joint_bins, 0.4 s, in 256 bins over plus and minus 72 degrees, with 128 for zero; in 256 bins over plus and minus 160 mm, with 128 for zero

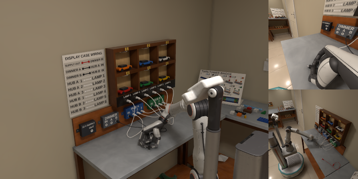R joints 29 8 111 19 93 -102, 482 -26 -2, -32 40 -86, 78 62 0, 0, tips 25 52 154, 26 81 156, 9 64 90, -14 60 80, -31 59 73. Torso joints 290. Base. Camera -479 896 835, 73 -62 -31, -66 -75 -4

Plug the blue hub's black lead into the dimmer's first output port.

129 127 127 127 130 128 0 128 126 129 127 129 129 128 128 128 127 129 128 128 128 127 128 128 128 128
